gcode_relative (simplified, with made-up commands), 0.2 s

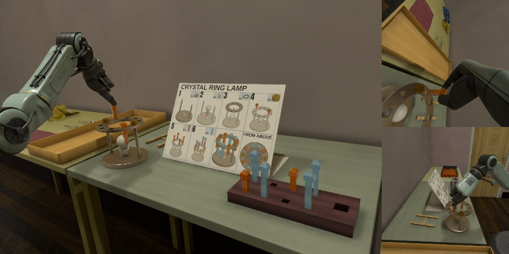R 668 458 216, 51 -9 -85, 20 98 2, 6, tips 20 38 149, 22 73 150, 8 53 79, -14 50 70. Base. Camera 297 -530 397, 56 77 -29, 79 -61 -9

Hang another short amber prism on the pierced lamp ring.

G91 G1 X0.1 Y-0.2 Z-5.6 A0.0 B0.0 C0.0 S0.0
M100 (thumb) -0.8 -1.6 0.3
M100 (middle) -0.2 -0.1 2.6
M100 (ring) 0.0 -1.0 3.1
